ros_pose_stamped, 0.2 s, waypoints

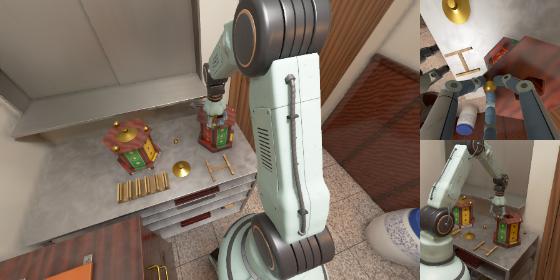R 463 -148 203, 0 0 -100, 50 -87 0, 18, tips 0 -17 146, 15 8 146, -15 10 146. Base. Head -34 51. Camera 33 167 756, 52 -35 -78, -56 -83 0
pose: {position: {x: 0.4626, y: -0.1479, z: 0.2031}, orientation: {x: 0.966, y: 0.259, z: -0.002, w: 0.001}}
gripper: {position: 0.0181}
thumb: {thumb_x: 0.0000, thumb_y: -0.0167, thumb_z: 0.1458}
index: {index_x: 0.0146, index_y: 0.0076, index_z: 0.1455}
middle: {middle_x: -0.0149, middle_y: 0.0101, middle_z: 0.1460}
base: {forward: 0.0000, left: 0.0000, turn_left: 0.000}
head: {pan: -0.596, tilt: 0.898}

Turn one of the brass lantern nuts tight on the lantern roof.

pose: {position: {x: 0.4610, y: -0.1478, z: 0.2031}, orientation: {x: 0.969, y: 0.248, z: -0.002, w: 0.001}}
gripper: {position: 0.0032}
thumb: {thumb_x: 0.0000, thumb_y: -0.0068, thumb_z: 0.1413}
index: {index_x: -0.0004, index_y: 0.0015, index_z: 0.1380}
middle: {middle_x: -0.0011, middle_y: -0.0018, middle_z: 0.1379}
base: {forward: -0.0001, left: 0.0000, turn_left: 0.000}
head: {pan: -0.594, tilt: 0.898}
